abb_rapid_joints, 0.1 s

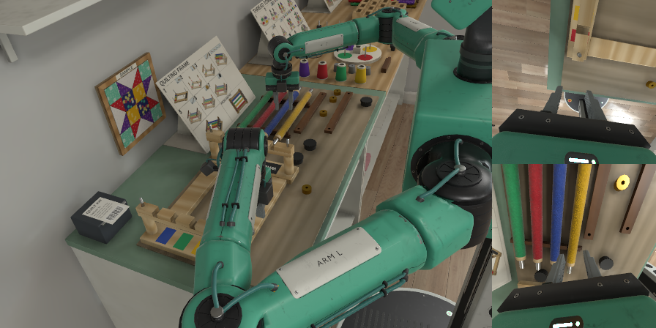R joints 77 65 -81 101 -96 88 -69, 569 -409 943, 0 0 -100, -97 -24 0, 37. L joints 86 52 -83 128 91 -94 71, 442 200 1011, 0 0 -100, -9 -100 0, 46. Torso joints 646. Base. Camera 159 780 1677, 35 -71 -61, -92 -37 -10
T_ROB_R: MoveAbsJ [76.6,65.0,-80.5,100.6,-96.2,88.4,-68.6], vmax, fine, tool0;
T_ROB_R: g_MoveTo 36.6;
T_ROB_L: MoveAbsJ [86.4,52.4,-83.3,128.5,90.5,-94.1,70.6], vmax, fine, tool0;
T_ROB_L: g_MoveTo 45.6;
Set_torso [646.5];
Set_base [0.0,0.0,0.0];

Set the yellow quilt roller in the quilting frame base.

T_ROB_R: MoveAbsJ [73.3,65.9,-80.9,98.8,-97.9,84.6,-57.9], vmax, fine, tool0;
Set_base [0.1,0.0,0.0];
